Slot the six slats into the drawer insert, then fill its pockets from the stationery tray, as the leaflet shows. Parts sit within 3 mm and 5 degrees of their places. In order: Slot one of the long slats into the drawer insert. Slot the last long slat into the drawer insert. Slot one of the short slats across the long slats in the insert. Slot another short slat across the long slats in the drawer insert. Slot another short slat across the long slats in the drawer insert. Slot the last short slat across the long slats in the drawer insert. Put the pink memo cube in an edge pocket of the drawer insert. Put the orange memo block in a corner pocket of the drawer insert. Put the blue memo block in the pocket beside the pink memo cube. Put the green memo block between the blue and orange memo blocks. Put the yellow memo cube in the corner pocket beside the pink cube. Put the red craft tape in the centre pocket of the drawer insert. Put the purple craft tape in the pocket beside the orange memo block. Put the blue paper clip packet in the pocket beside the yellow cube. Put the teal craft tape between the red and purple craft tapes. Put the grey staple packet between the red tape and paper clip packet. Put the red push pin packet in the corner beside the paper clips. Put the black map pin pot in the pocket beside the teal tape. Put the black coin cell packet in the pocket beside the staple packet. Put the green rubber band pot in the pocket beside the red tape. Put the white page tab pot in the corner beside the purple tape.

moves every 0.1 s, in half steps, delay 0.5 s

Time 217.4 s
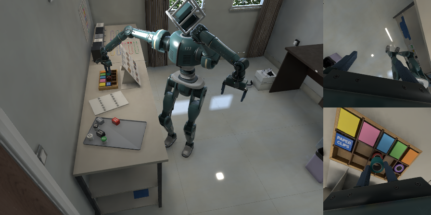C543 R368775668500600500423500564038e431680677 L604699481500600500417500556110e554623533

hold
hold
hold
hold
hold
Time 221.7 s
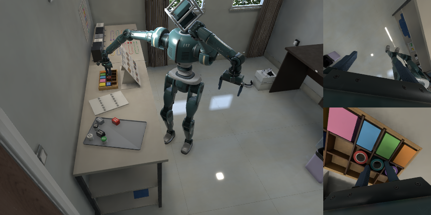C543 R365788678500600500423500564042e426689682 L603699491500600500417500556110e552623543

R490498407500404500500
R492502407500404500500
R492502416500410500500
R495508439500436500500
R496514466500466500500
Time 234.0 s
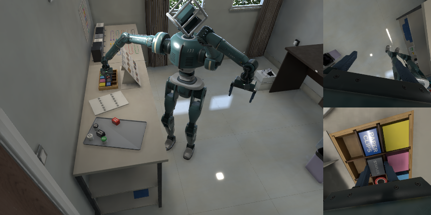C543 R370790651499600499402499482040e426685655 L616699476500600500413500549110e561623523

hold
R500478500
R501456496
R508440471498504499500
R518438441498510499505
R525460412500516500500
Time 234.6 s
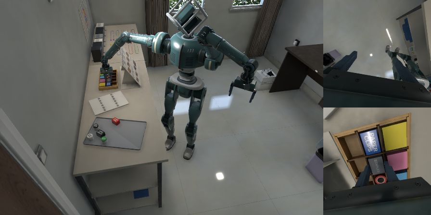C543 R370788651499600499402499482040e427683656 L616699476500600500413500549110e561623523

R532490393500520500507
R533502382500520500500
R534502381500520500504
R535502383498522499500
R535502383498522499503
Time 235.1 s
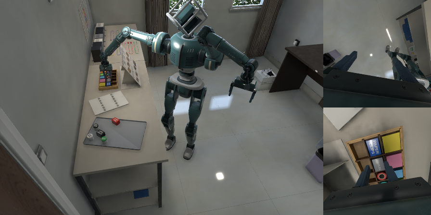C543 R372776645499600498401499486041e429675660 L616699476500600500413500549110e561623523

R536502381500522500500
R535502383500520500503
R535502383500520500500
R535502383500522500503
R535502383500522500500e486552430
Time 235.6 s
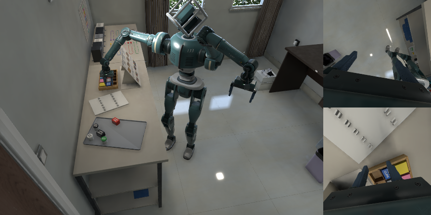C543 R381774614499600499400499504052e427678657 L616699476500600500413500549110e561623523

R534500385500520500503
R533500382497520501500
R535502383499520502500
R536502381500520500500
R534502385500520500500
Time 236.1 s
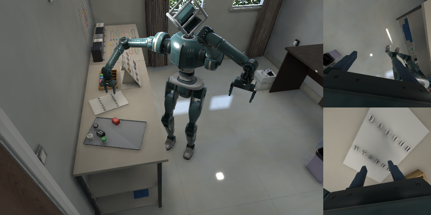C543 R390775582499600499403499524061e423694645 L616699476500600500413500549110e561623523

R534502385500520500500
R534502385500520500500
R531510396498518499500
R527522414498516499500
R515530448497510501500
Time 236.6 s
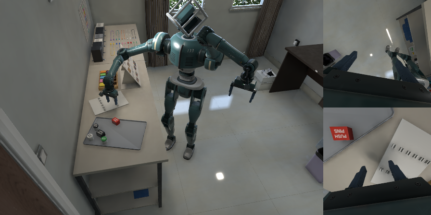C543 R400775550499600499410499543064e422706620 L616699476500600500413500549110e561623523

R506528481
R501520498
hold
hold
hold
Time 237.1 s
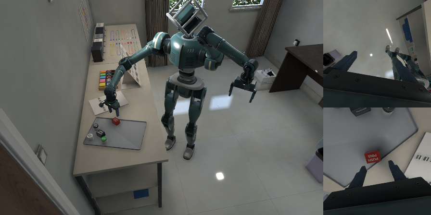C543 R408778521500600500419500558064e429712592 L616699476500600500413500549110e561623523

hold
R497518501502498501500
R495534503
R497536501
R498528499
R500516500
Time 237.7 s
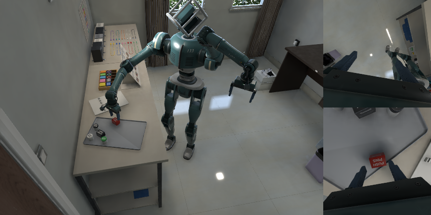C543 R409782518499600499420500559064e431713589 L616699476500600500413500549110e561623523

hold
hold
R500500500500500500460
R500500500502500501460
R500500500500500500460
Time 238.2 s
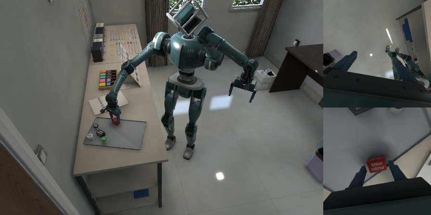C543 R409789518499600500419499559064e434716587 L616699476500600500413500549110e561623523

R500498500500500500460
R499500502500500500490
R500500500500500500490
R500500500500500500490
hold
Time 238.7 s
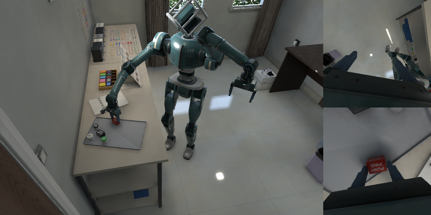C543 R409790519499600500419499559052e434716587 L616699476500600500413500549110e561623523

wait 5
R501500498
hold
hold
hold
R500478500
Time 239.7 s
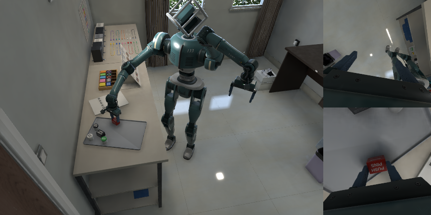C543 R409790519499600500419499559050e434716587 L616699476500600500413500549110e561623523

R500454500
R500430500
R497418508501502498500
R489428545501508498500
R483452587501516498500
R478478615501520498500
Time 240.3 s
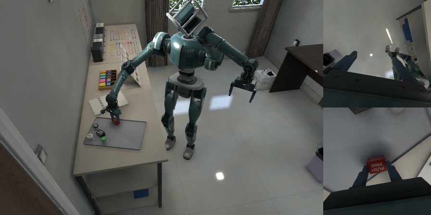C543 R409788518499600500419499559050e433715587 L616699476500600500413500549110e561623523

R478494623501522498500
R476502627501524498500
R476504629503524499500
R476504629503524499500
R476502629500524500500
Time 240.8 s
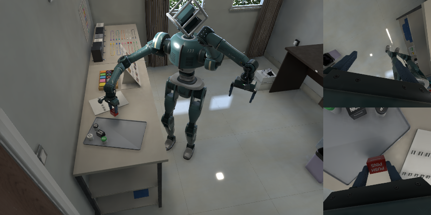C543 R407770528499600500423499564050e425709601 L616699475500600501413499549110e561623523

R474502626500524500500
R474500628501524498500
R476500629501522498500
R476502629500522500500
R476502627500524500500
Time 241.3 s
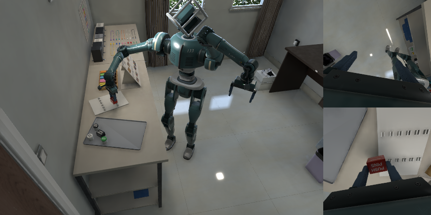C543 R400769562499600500439499579050e421701633 L616699476500600500413500549110e561623523

R475500625502524501500
R474500626502522501500
R474502626500522500500
R476512614498522499500e518476521
R481524593498518499500
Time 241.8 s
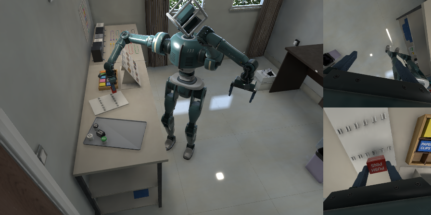C543 R393770597499600500457500590050e426681655 L616699476500600500413500549110e561623523

R489532558500510500500
R497532522
R499520502
hold
R500500500
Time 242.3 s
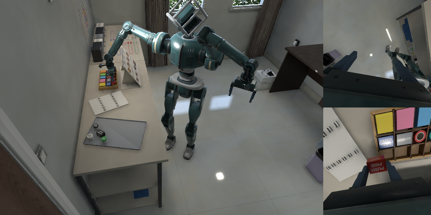C543 R387771630500600499478500598050e432666663 L616699476500600500413500549110e561623523

hold
hold
R502516501
R503532499
R503542499
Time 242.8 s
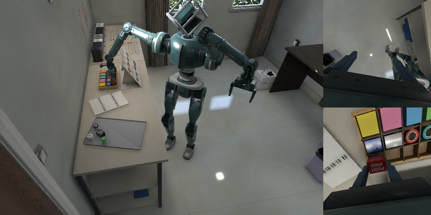C543 R385777638500600499482501598050e432669663 L616699476500600500413500549110e561623523

R503544499
R500538500
R500526500
hold
R500502500
R500500500
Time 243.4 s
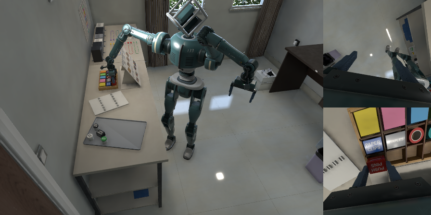C543 R386783638500600499482501598050e430672661 L616699476500600500413500549110e561623523

hold
hold
hold
hold
R500502500
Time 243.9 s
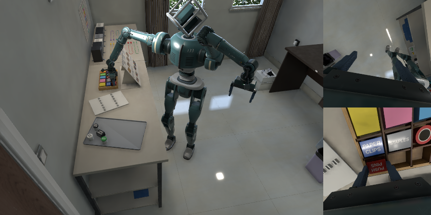C543 R386789638499600499482501598050e429676660 L616699476500600500413500549110e561623523

R500504500
hold
R499504502500500500510
R499504502500500500508
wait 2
R500498500
R501484498
R498468499
R500464500
R500470500
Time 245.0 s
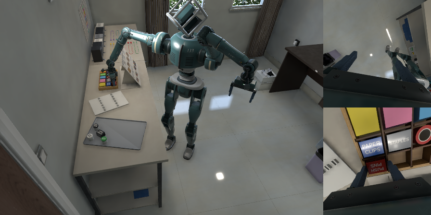C543 R386789638499600499482500598058e428676659 L616699476500600500413500549110e561623523

R500482500
hold
hold
hold
B502501504
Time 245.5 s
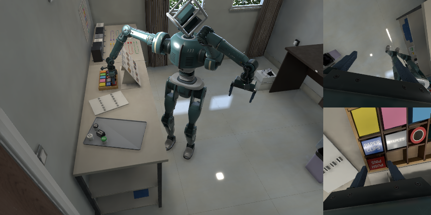C543 R386783638499600500482500598058e430673661 L616699476500600500413500549110e561623523

B508504515
B515509530
B522514544
B528517556
B532519564
B534521568
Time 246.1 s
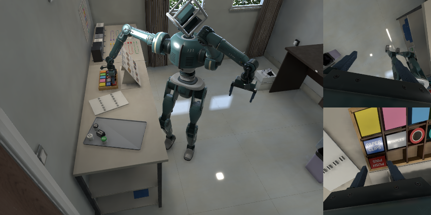C543 R385782636499600499481501598058e430671661 L617699476500600500412500548110e562623523

R500500500 B535522569
B532520565
B528518559
B523514547
B516509533
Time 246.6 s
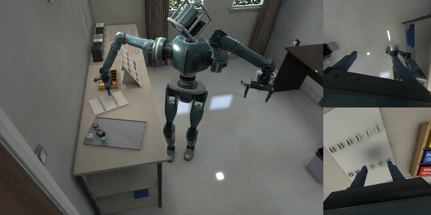C543 R383782586500600499462500593058e423671624 L642699475500600500405500530110e576623512

B509505517
hold
hold
hold
hold
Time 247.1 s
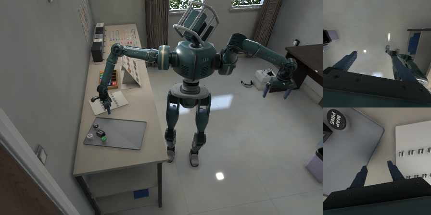C543 R393782531499600500443500582058e423671574 L670699479499600500400499509110e599623500

hold
hold
hold
R486498483
R470494460500498500496
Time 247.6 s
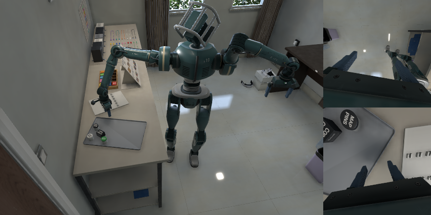C543 R394782528500600499442500581058e424671568 L671699480500600500400500507110e602623499

R448490430500496500500
R429488412501496501495
R426490409501496501500
R438494420501496501500
R461510448
